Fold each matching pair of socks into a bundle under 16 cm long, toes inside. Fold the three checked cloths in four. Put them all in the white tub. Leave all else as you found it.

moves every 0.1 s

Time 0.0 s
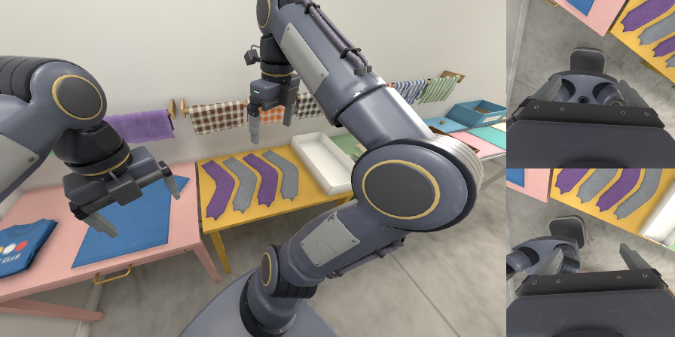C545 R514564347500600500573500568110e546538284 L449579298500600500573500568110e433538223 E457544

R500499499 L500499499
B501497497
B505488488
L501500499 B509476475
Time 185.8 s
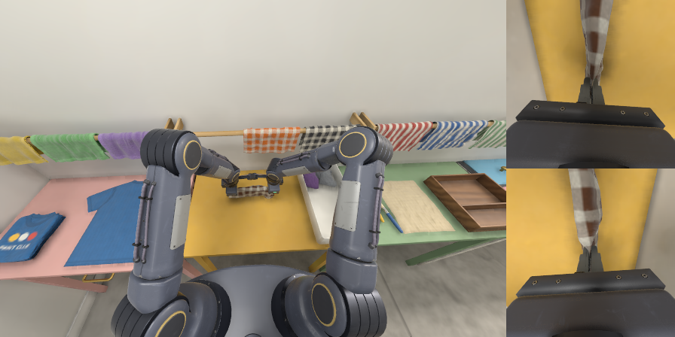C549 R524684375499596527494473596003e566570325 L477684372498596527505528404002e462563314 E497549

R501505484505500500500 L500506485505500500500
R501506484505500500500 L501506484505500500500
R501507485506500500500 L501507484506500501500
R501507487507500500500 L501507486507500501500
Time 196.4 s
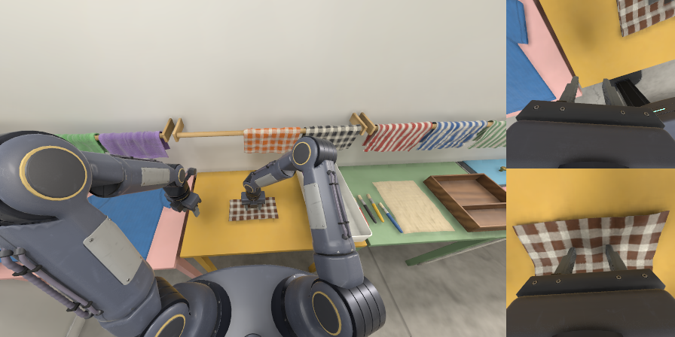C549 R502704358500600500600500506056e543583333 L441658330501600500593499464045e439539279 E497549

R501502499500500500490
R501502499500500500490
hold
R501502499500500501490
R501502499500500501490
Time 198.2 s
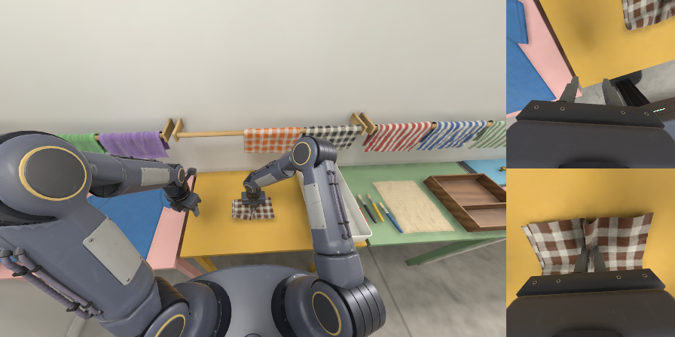C549 R503704358500600501600500506010e543582333 L441658330501600500593499464045e439539279 E497549

hold
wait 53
R500500499
R500498499
R500495499
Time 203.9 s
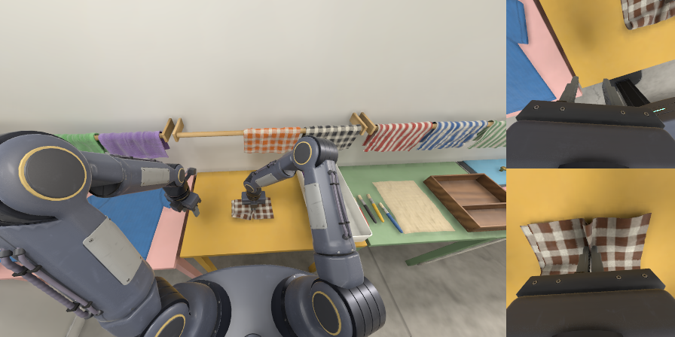C549 R503703358499600501600501506003e543582333 L441658330501600500593499464045e439539279 E497549

R500492498
R500489499
R500488499500500499500
R500488499
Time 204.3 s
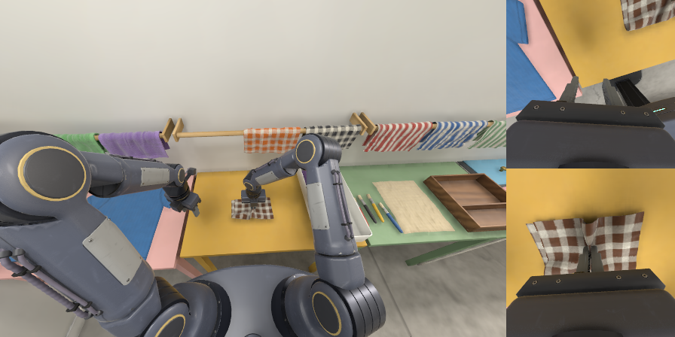C549 R502699358500600501600500506003e544579332 L441658330501600500593499464045e439539279 E497549

R500488498499500500500
R500487499
R501488499
R501488499
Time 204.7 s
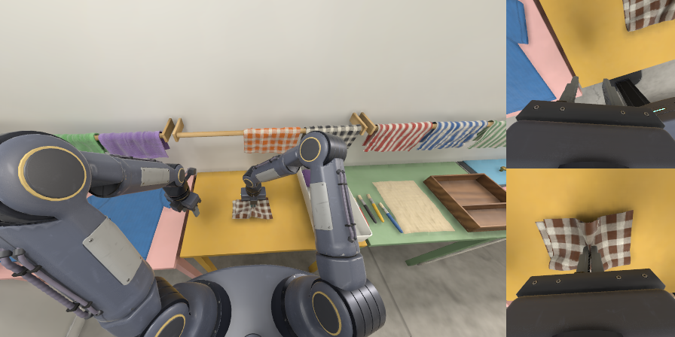C549 R503694358500600500600500506003e546576330 L441658330501600500593499464045e439539279 E497549

R500488499
R500489499
R500491499500500499500
R501493500
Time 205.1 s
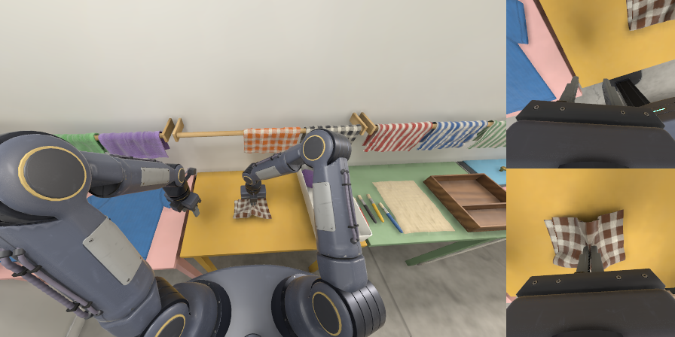C549 R502690358500600500600500506003e547574329 L441658330501600500593499464045e439539279 E497549

R500495500
hold
hold
hold
R501497499
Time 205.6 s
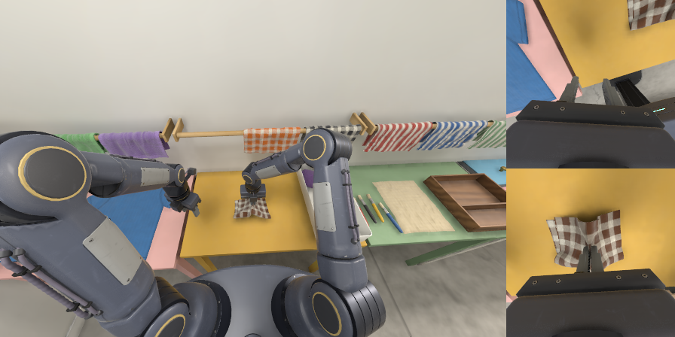C549 R502689358500600500600500506003e547573328 L441658330501600500593499464045e439539279 E497549

R501494499
R501490498
R501486498
R502483498
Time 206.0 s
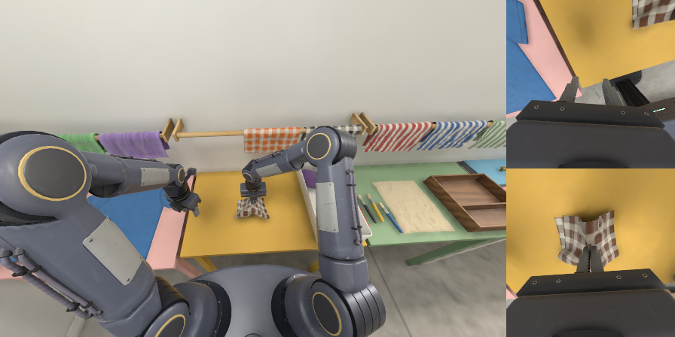C549 R503685357500600500600500506003e548571327 L441658330501600500593499464045e439539279 E497549

R503483498
R503483497
R503482497500499500500
R504483496500495500500
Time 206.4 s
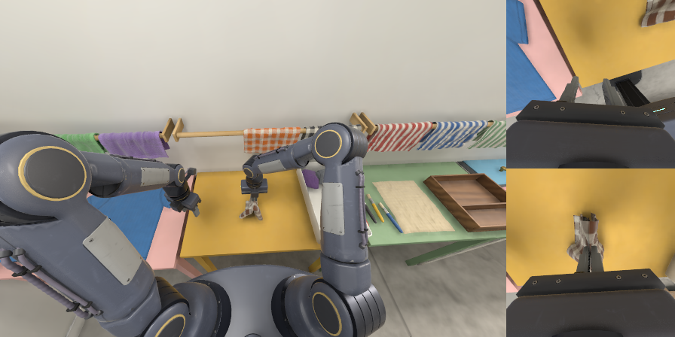C549 R504678357500600500600500508003e550566324 L441658330501600500593499464045e439539279 E497549

R506483496500491501500
R507484495500489500500
R508484495500488500500e515494494
R508486495500489500500
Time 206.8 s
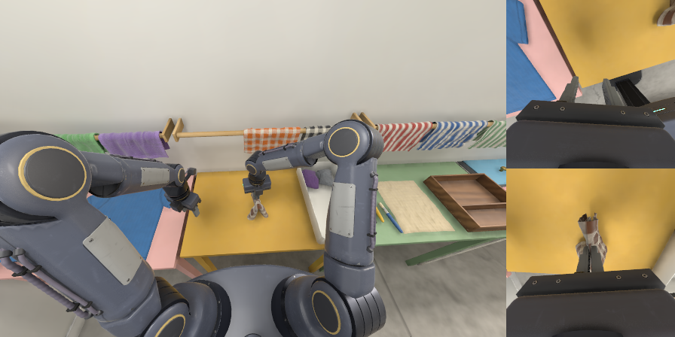C549 R507671355500600500597500524003e556563321 L441658330501600500593499464045e439539279 E497549

R509488495500491500500
R506492496500494500500
R504495497500496500500
R502497498
